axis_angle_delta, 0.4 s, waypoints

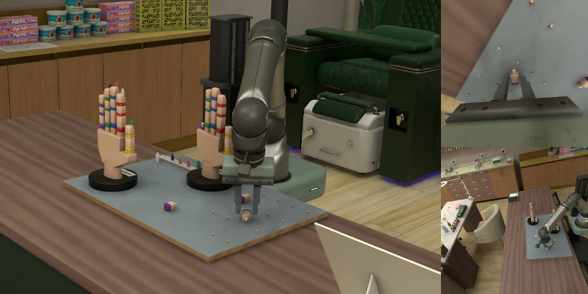R 387 -434 46, -13 14 -98, -73 -69 -1, 26. Base. Camera 1435 -1541 670, -68 66 -30, 69 72 3

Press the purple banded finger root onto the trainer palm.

position: 0.0 0.0 -1.6; rotation: 0.05 0.69 -0.72 0.7
